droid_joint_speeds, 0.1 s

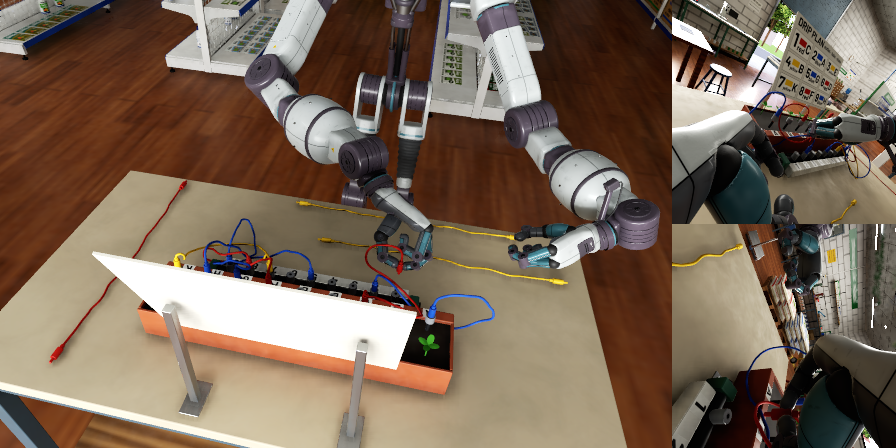R joints 67 15 -62 72 49 -35 -47, 892 122 137, 69 1 -72, 11 99 12, 0, tips 23 40 133, 28 66 135, 9 55 79. L joints 49 24 11 54 82 -94 -10, 761 352 145, -30 -85 -43, -94 33 1, 13, tips 24 -35 133, 26 -82 135, 9 -54 93. Torso joints 553. Base. Camera 1589 101 861, -74 -13 -66, -21 98 4

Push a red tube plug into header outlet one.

[-0.29, -0.23, 0.29, 0.13, -1.40, -0.43, 1.09, 1.00, 0.000, 0.000, 0.000, 0.000, 0.000, 0.000, 0.000, 0.000, 0.000, 0.00, 0.00, 0.00, 0.00, 0.00, 0.00, 0.00, 0.89, 0.000, 0.000, 0.000, 0.000, 0.000, 0.000, 0.000, 0.000, 0.000, 0.000, 0.000, 0.000, 0.00]
